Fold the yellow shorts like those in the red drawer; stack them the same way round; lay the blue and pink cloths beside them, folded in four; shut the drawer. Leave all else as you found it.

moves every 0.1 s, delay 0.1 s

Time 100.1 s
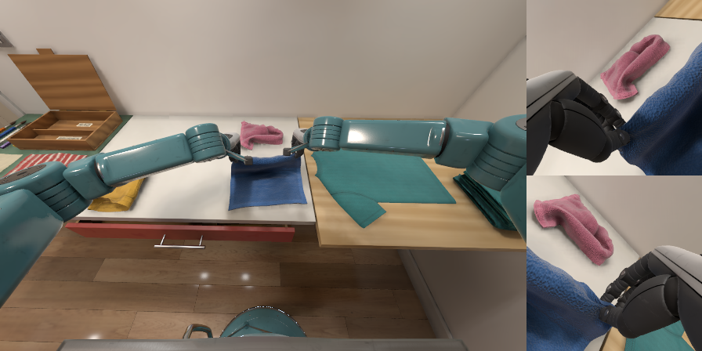C551 R533606359498599514492486599000t516543622i522558626m503555625e598544295 L481603351502599516493516402000t517457622i520442626m505445624e411563289 E500550

R501497477503499500500 L501504480503500500500
R502500477502500500500 L501506479503500500500e494504494
R502502477502500500500 L501508480502499500500
R501505477503499500500t504532482 L500510481502499500500t504469482
R501509478503499500500 L500511481503499500500
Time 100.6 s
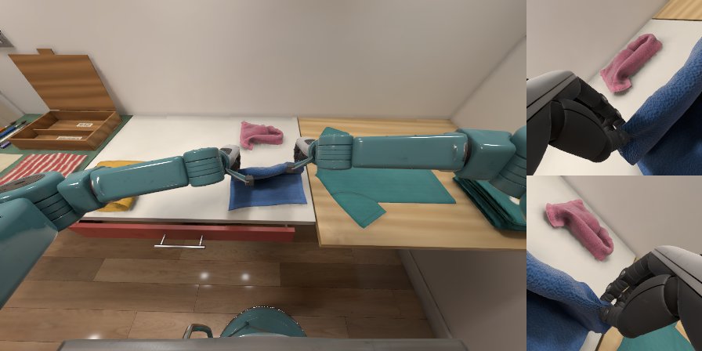C551 R534605348498598519491481598000t516543622i523558626m504555625e604545291 L481607341501598521494521402000t517457622i520442626m505445624e408566286 E500550

R501511479503499500500 L500513481m500511494
R501513481503500500500i497473487e505508496 L501514483503500500500i499528486
R501515482503500500500 L501514484503500500500
R501517483503499500500 L501516485503499500500
R501518485503499500500t505533482 L500516487502499500500
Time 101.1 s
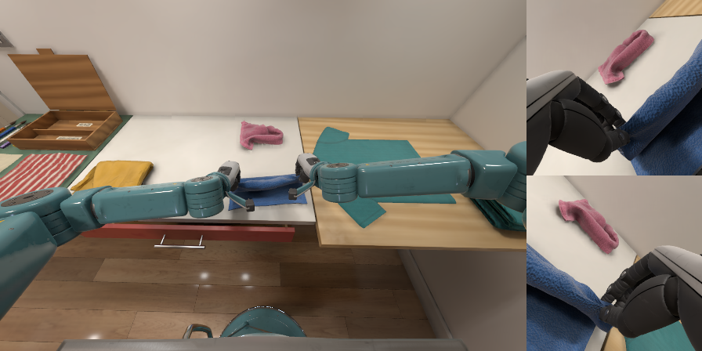C551 R534611338498597525490475596000t515543622i521558626m504555625e607550289 L481613332501597526495526404000t517457622i521442626m504445624e407572282 E500550

R501518487 L501515489502500500500
R501517490502500500500i498472486 L501513492502500500500e500506496
R501516492502500500500t505533481m501487493 L500512494502499500500e501505497
R501514494502500501500 L500511495502499500500e500505497
R500511496 L500509496
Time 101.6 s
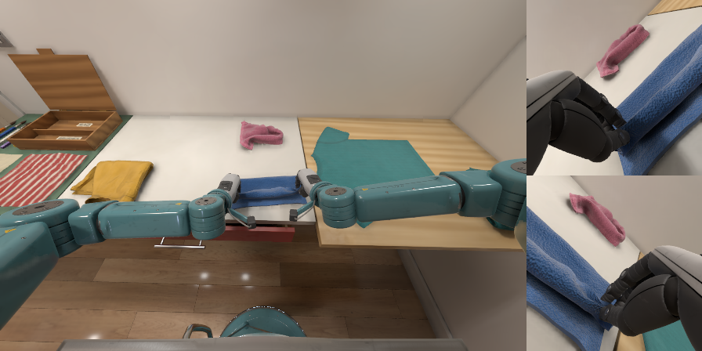C551 R535620332498596528489471595000t516543623i522559626m504556625e608557286 L482620327501595530496530405000t517456622i521442626m504445624e407577279 E500550

R500508498501499500500 L500506498501500500500
R500504499
hold
hold
R500500499499500500500 L500500499499500500500
R500499498498500500500t504526486i498477489m501491495 L500499498498501500500t502475487i499523489m500507496
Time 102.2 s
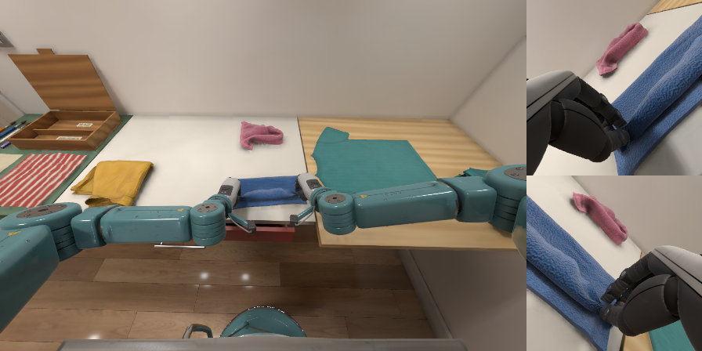C551 R535622331497595530489470595000t516544623i522559626m504556625e608559286 L482622326501595531496531405000t517456622i521442626m504445624e407578279 E500550

R500498498497500500500t501506496i499492496m501501498 L500499498497501500500t500494497i500507496m500497499
R500498498497500500500t500486501i500507499m500511500 L500499497496501500500t499514502i501493499m500488501
R500498497497500500500t500481502i500510499m500512500 L500498497496501500500t499520502i501489499m500486501
R500499496497500499500t500480502i500512500m500512501 L500498496497501500500t499522502i500488500m500487501
R500499496497500499500t500489501i500507500m500505500 L500499496497501500500t499511501i500493501m500495501
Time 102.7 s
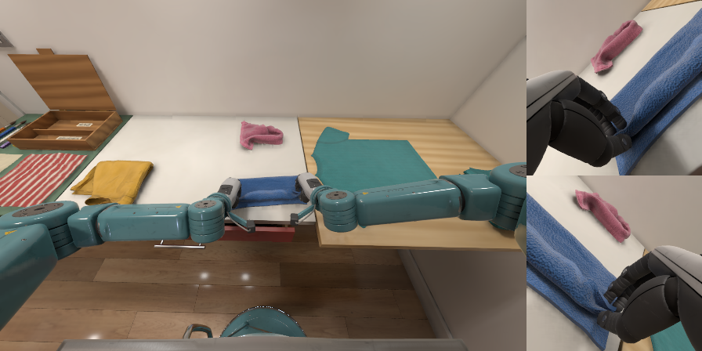C551 R535622330497597525489474596016t515533623i521564625m504565625e608558286 L482622325501597526495526404015t516466623i521437625m504435625e407577279 E500550

R500500496497500500500t500497500i500502500m500501500 L500500496497501500500t500503500i500499500
R500500495497500500500i500499500e500495502 L500500496497500500500t500499500i500501500m500501500
R500500494497500500500 L500500495497500500500
R500499494497500500500t500501500 L500499494496501500500
R501499494497501500500 L500499494497501500500
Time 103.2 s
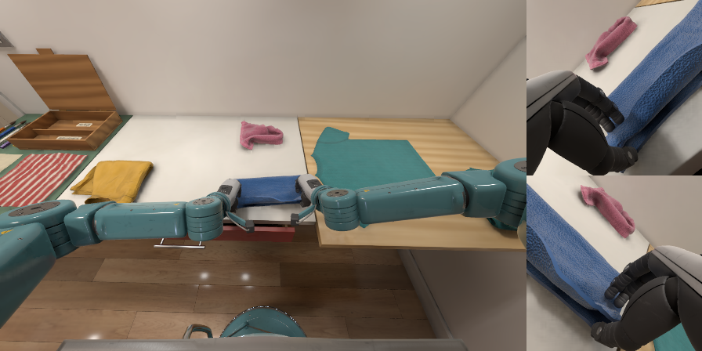C551 R535621327498598520488480597031t515524624i521570625m504570625e608556286 L482621322502598520494521402031t515476624i521431625m504431625e406577279 E500550

R500499496498500500500 L500499496
L500500498
hold
hold
R500493496497498499500t500498500i500501500m500502500 L500494496497501501500t500501500i500499500m500498500
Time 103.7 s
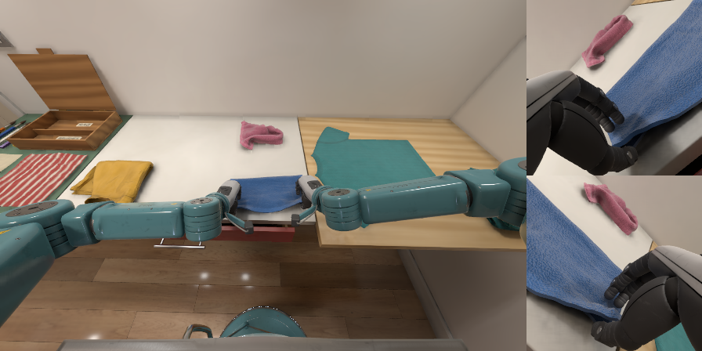C551 R535621325498598517488483598030t515524624i521569625m504569625e609555286 L482621320502598518493518402031t515476624i521431625m504431625e406577279 E500550

R500486493495495499500t500496500i500504500m500504500 L498487493494503501500t500503500i500497500m500497500
R499479494494490498500 L495479494493504501500
R497475498493487498500t500497500 L491475499493505501500t500503500i500497500m500498500e489478505
R493472502493484498500t500498500i500502500m500502500 L484473505493505502500e484474502
R489472505494483498500t500497500i500503500m500503500 L478473510494504501500t500502500i500498500m500498500e480473497
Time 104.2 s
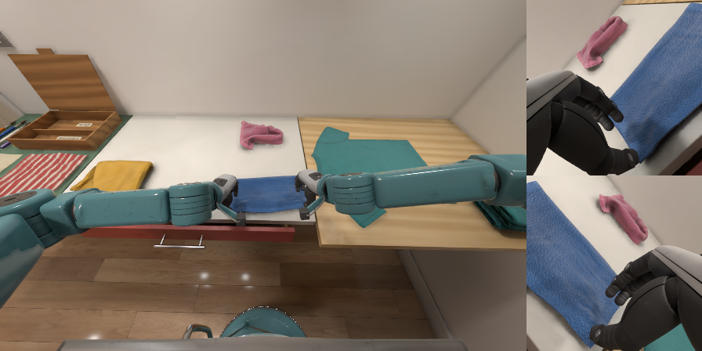C551 R534612323499600508473492596038t515520624i521573625m504573625e611548286 L479612318501600508487508401037t515479624i521427625m504427625e403571280 E500550

R487476506495483498500t500497500m500503500 L475476512494504501500
R485482506496484499500i500502500 L473480513495504501500
R485488507497484500500 L473484513497504500500
R485493506498483500500e492488506 L473487512499503500500
R485496506499482500500 L473489512500503500500
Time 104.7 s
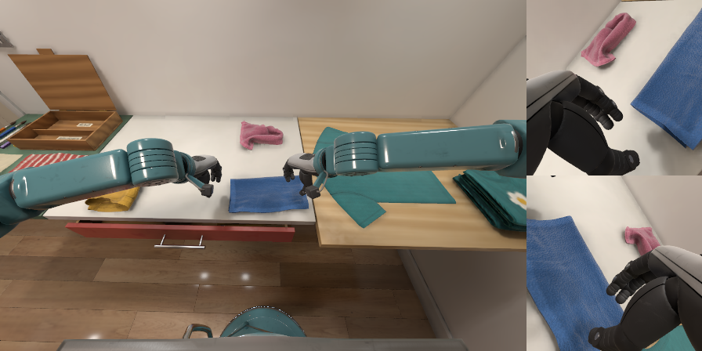C551 R527602326500600500446500584044t515517624i521576625m504576625e610537287 L466602324500600500479500402040t515481624i521426625m504426625e392559276 E500550

R484498506500482500500 L473490512500503500500
R483498505500483500500 L472490512500503500500
R482498505500483500500 L471491512500502500500
R481498506500483500500 L470492513500502500500
R480498507500482500500 L470493514500503500500
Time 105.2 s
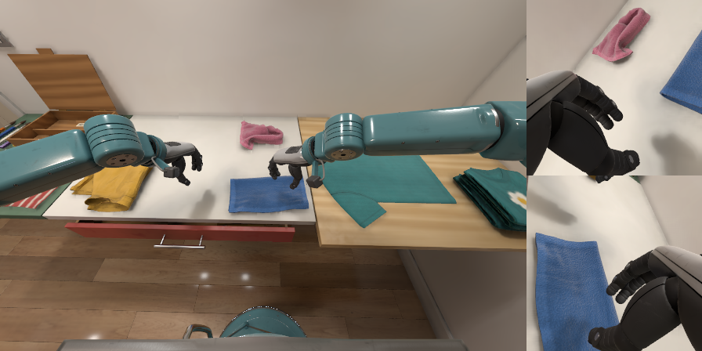C551 R518601328500600499422501563044t515517624i521576625m504577625e604533291 L451596330500600500475500403040t515481624i521426625m504426625e383553268 E500550

R479499506500482500500e481497510 L469493514500503500500
R477499506501483500500e480500510 L468494514500502500500
R477499506501483500500e479504510 L467495515500502500500
R476499507500483500500e477508510 L467496515500503500500
R478499506500484500500e478510509 L470497514
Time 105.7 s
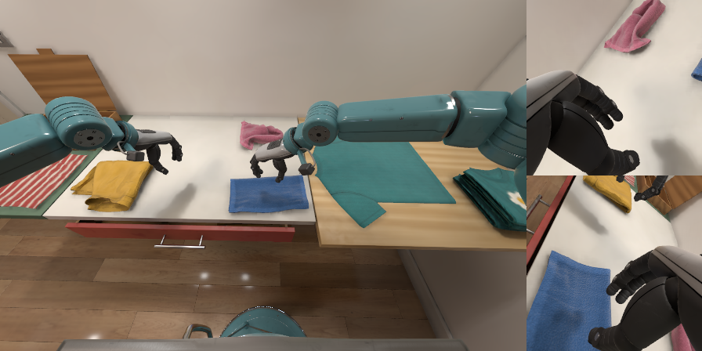C551 R506600331501600500407501535044t515517624i521576625m504577625e594533296 L434593337500600499470499405040t515481624i521426625m504426625e378550261 E500550

R481500504500487500500e481511507 L473499511500502500500
R485500503500490501500e486509505 L480500509
R489500503500493501500 L485499507
R495501502500496500500
R498500501 L497500501
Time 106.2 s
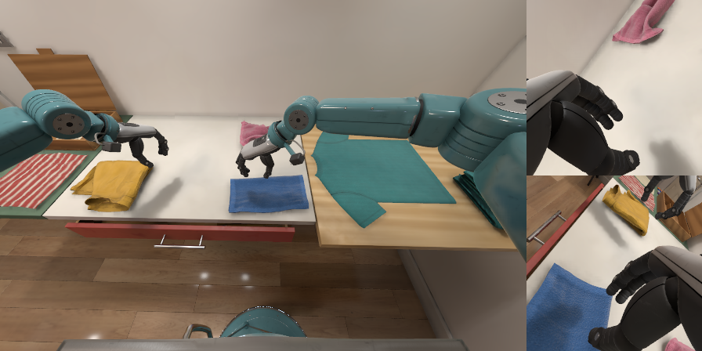C551 R498600333500600499401500517044t515517624i521576625m504577625e585538300 L423592342500600499467499405040t515481624i521426625m504426625e377548258 E500550

hold
hold
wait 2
L501500500500501500500
R501500501
hold
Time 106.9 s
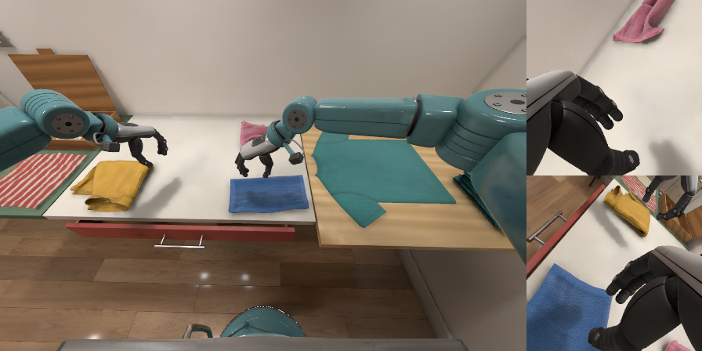C551 R498600333500600500401500516044t515517624i521576625m504577625e584538300 L423593342500600499467499406040t515481624i521426625m504426625e377548258 E500550

hold
hold
R493503499500498500500
R486507498500496500500t500499500i500501500m500501500
R478512497500494499500
R474516496500493499500t500498500i500501500m500501500
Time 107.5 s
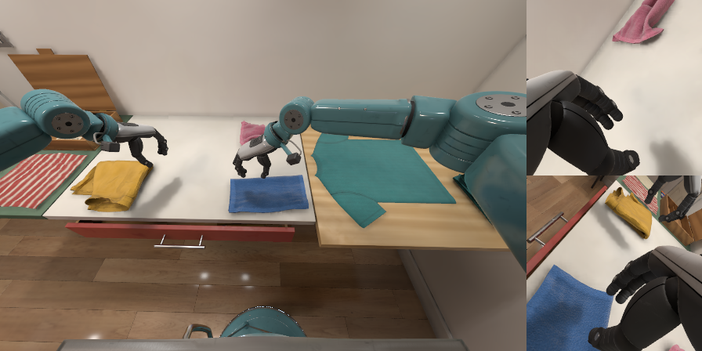C551 R495601333500600500401500514045t515517624i521576625m504577625e582540301 L423593342500600499467499406040t515481624i521426625m504426625e377548258 E500550

R475519496500492499500m500501500
R478521496501492500500i500501500
R483523497501492500500
R487524498500493500500e481515499
R491524498500495499500
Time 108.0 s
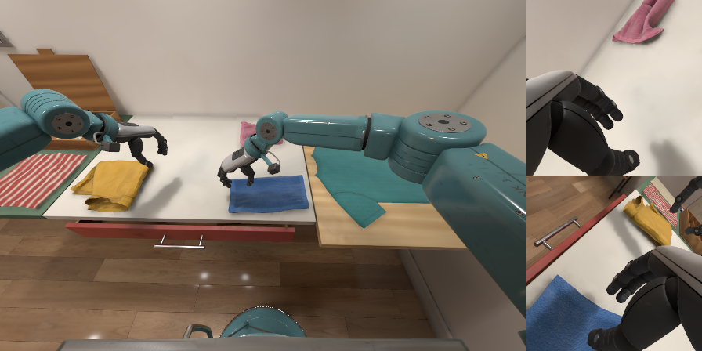C551 R484611331502600500400502500048t515516624i521578625m504578625e569548302 L423593342500600499467499406040t515481624i521426625m504426625e377548258 E500550

R494522498500497499500
R496517499501498500500
R498512500501498500500
R499507500
hold
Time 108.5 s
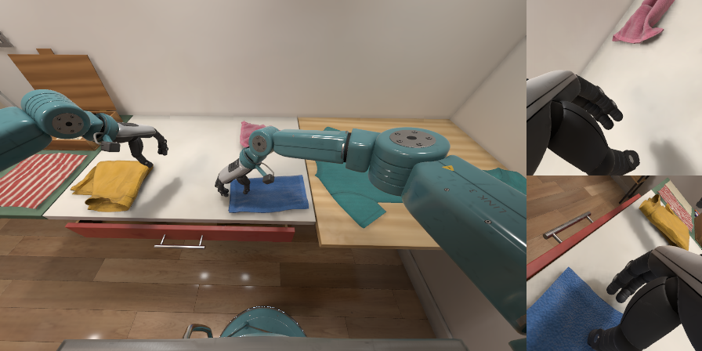C551 R481622331502600501400502493048t515515624i521578625m504578625e563554301 L423593342500600499467499406040t515481624i521426625m504426625e377548258 E500550

hold
hold
R501501500
R500503500
R500505500
R500505500
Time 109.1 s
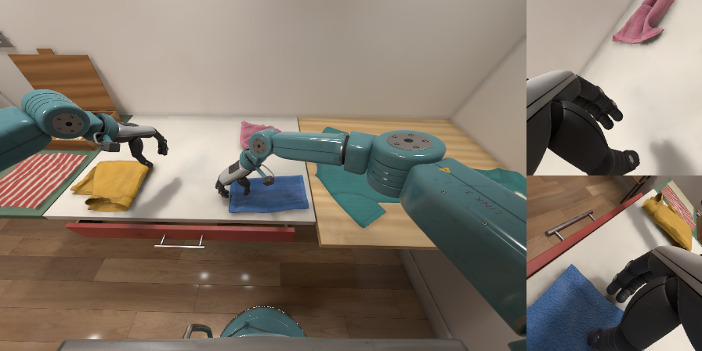C551 R481623331503600501400503493048t515515624i521578625m504578625e563555301 L423593342500600499467499406040t515481624i521426625m504426625e377548258 E500550

R500505500
R500506500
R500507500t501500500
R501506500
hold
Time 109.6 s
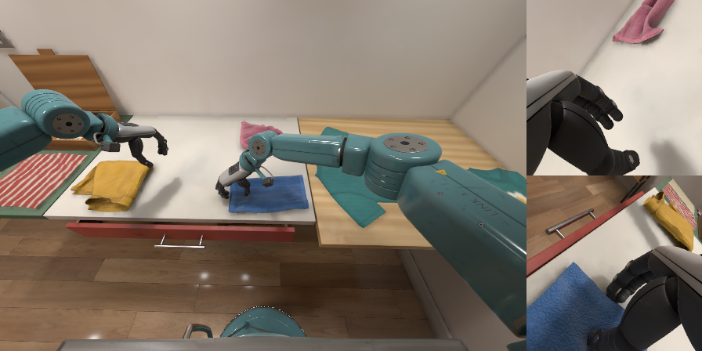C551 R480624331503600501400503493049t515515624i521578625m504578625e562556301 L423593343500600499467499406040t515481624i521426625m504426625e377548259 E500550

Rt500501501
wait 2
Rt500501500
R502505499t500508499i500495500m500498500
Rt500502500i500498500
R501504500499500501500t500507500i500496500m500498500
Rt501514498i500493499m500495499
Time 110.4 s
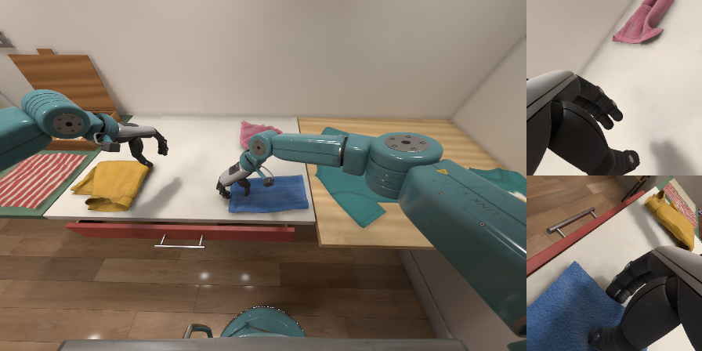C551 R481624331503600501400503493044t515517624i521575625m504576625e562556301 L423593343500600499467499406040t515481624i521426625m504426625e377548259 E500550

Rt501517497i500491499m500495499
R500505499t502524494i499487497m500492498
R500504499t502517496m500493499
R501503499t501513497i500491498m500493499
R501503499t500504500i500497500
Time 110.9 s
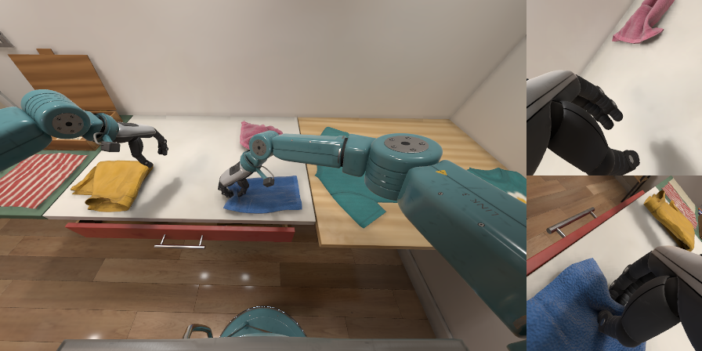C551 R481625331503600500400503493012t516538620i520562623m504568624e562556301 L423593342500600499467499406040t515481624i521426625m504426625e377548259 E500550

R501504499t500499501i500499501m500498500
Rt500497502i500500501m500499501
Rt499496502i500501501
Rt499495502
R502505500t499494502i500502501 L500500500
Rt499492503i500503501m500501501
R503505500t499490503i501504501m500502501
Rt499489503i501504501m500502501
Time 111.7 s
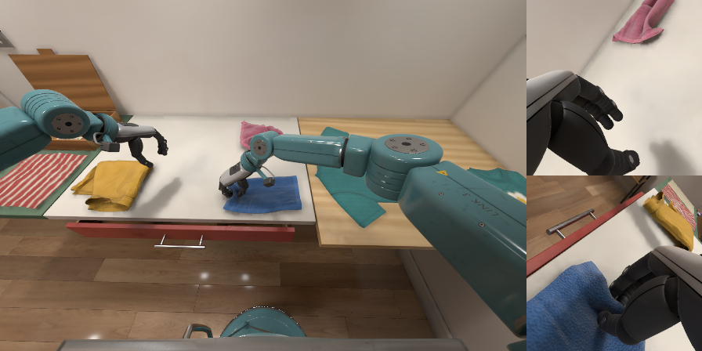C551 R481625331502600500400502493013t516537622i521564625m504566625e563557301 L423593342500600499467499406040t515481624i521426625m504426625e377548259 E500550

Rt499488502
R503505500t500486503m500501500
Rt500485503
Rt500486503
Rt500497501i500497499m500498499
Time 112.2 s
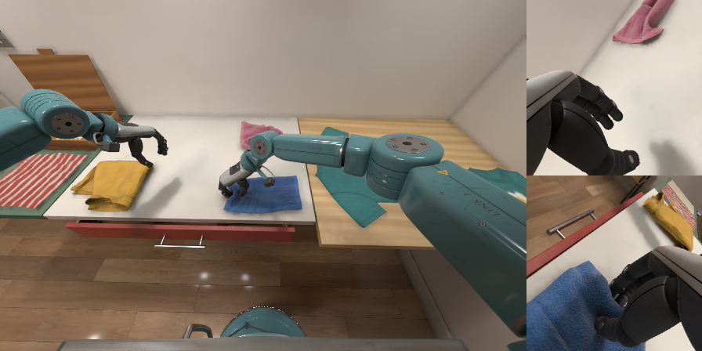C551 R481624331502600500400502493023t515530624i521567626m504568626e563556301 L423593342500600499467499406040t515481624i521426625m504426625e377548259 E500550

Rt500506499i499493498m500496499
R504505500t501512497i499490498m500495499
Rt501514496i499491497m500495498
Rt502521493i500488496m500493498
Rt503521491i500487495m500493497
